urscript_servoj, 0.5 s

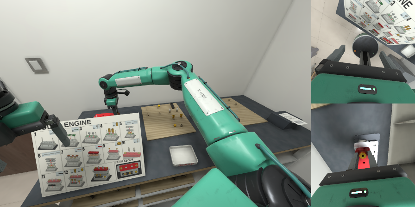R joints 108 19 -114 72 112 -79 158, 704 -111 143, -1 0 -100, -93 36 1, 29. L joints 117 39 -83 120 -59 99 -95, 411 124 317, 0 0 -100, 0 -100 0, 110. Torso joints 546. Base. Head -32 33. Camera 131 -47 557, 71 -45 -55, -53 -85 0
servoj([1.8861, 0.3376, -1.9920, 1.2558, 1.9592, -1.3789, 2.7510]) # right
rq_move(188) # right
servoj([2.0449, 0.6730, -1.4454, 2.0912, -1.0364, 1.7362, -1.6543]) # left
rq_move(0) # left
set_torso([0.546])
set_base([0.000, 0.000, 0.0000])
set_head([-0.5596, 0.5765])

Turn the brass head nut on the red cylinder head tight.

servoj([1.8426, 0.3522, -1.9148, 1.2560, 1.8920, -1.4256, 1.8089]) # right
